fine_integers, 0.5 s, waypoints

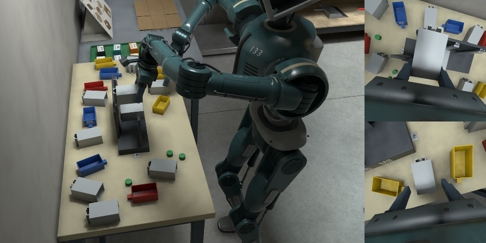R 354 -347 951, 34 -4 -94, -11 -99 0, 78. L 493 -79 1081, 35 0 -94, -1 -100 0, 55. Base. Camera 523 967 1875, -14 -73 -67, -98 18 0
35373,-34687,95105,30711,-1736,5483,7846,49288,-7870,108105,-30909,209,-5541,5549,0,0,0

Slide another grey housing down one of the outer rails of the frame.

35454,-34744,95139,30728,-1530,5438,7846,49055,-8030,106705,-30822,268,-5446,4566,-14,-10,0
